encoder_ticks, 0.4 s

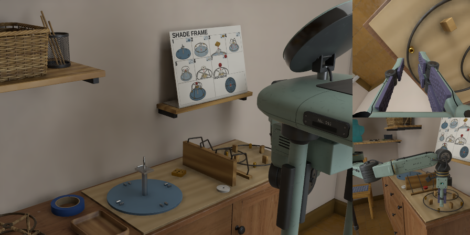R joints 76 97 -82 65 92 -100 20, 693 -434 75, 0 -2 -100, 50 87 -2, 28. Torso joints 590. Camera -608 977 761, 79 -53 -29, -56 -83 1
2907,3150,1115,2793,3092,913,2277,28,590

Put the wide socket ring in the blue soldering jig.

2938,3142,1127,2839,3100,904,2384,28,590
